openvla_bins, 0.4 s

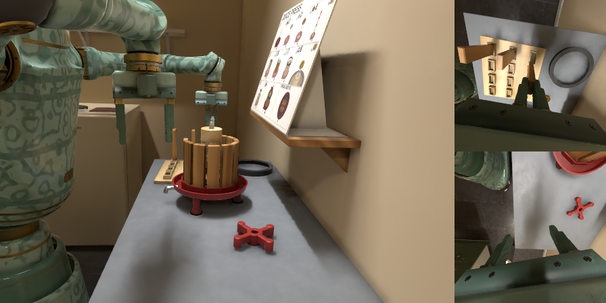R -156 -28 624, 1 99 13, 92 -6 39, 76. L -58 -94 1169, -3 97 24, 100 3 0, 11. Base. Camera 362, 4 -97 -24

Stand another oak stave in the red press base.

128 128 128 128 128 128 176 117 120 60 127 151 134 0 128 128 128
